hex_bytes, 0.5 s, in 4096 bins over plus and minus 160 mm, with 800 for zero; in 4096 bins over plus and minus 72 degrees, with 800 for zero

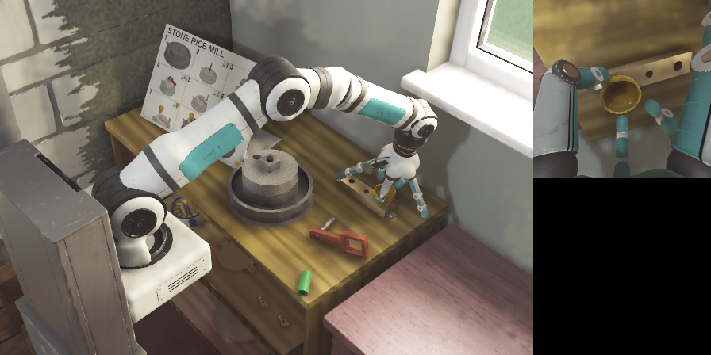R 301 1123 1250, -16 98 15, 44 -6 90, 66, tips 0 -41 147, 113 -37 129, 24 33 147, -24 33 147, -113 -37 129. Base. Camera 1199, 0 66 76, 100 0 0

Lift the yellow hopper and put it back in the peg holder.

7FA7FB80E800800800C738008C67C07B381C84179E76F7CE8697767CD85A81584D800800800
